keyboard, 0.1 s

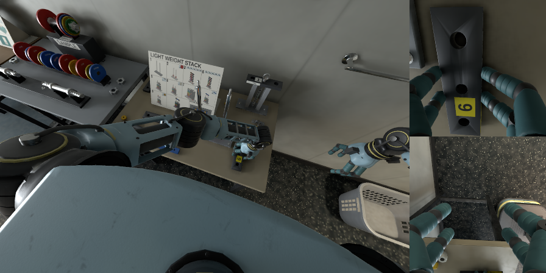R 544 551 153, 0 100 0, -27 0 -96, 64, tips 19 -40 131, 19 40 131, -19 40 131, -19 -41 131. L 205 695 240, -7 100 2, 95 7 -30, 44, tips 18 10 130, 19 -51 131, -19 -50 131, -19 10 131. Base. Camera 713, 0 90 44, 100 0 0

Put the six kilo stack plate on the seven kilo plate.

L> d1 r9 x16
